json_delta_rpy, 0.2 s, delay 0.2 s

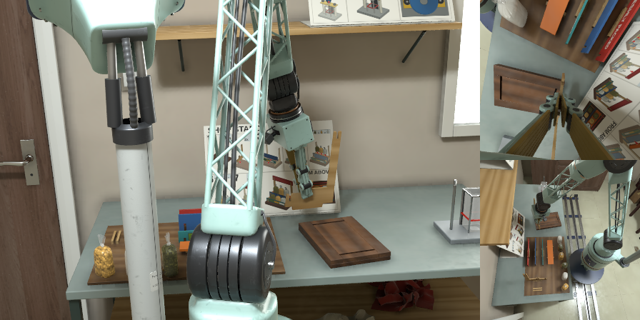R 366 -538 135, -2 -27 -96, 95 -31 6, 5. Base. Camera -755 611 743, 74 -60 -31, -64 -77 -3

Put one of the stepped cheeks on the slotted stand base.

{"arm": {"position": {"x": -4.7, "y": -7.5, "z": -16.6}, "rotation": {"roll": 0.0, "pitch": 1.1, "yaw": -1.4}, "grip": 0.00}}
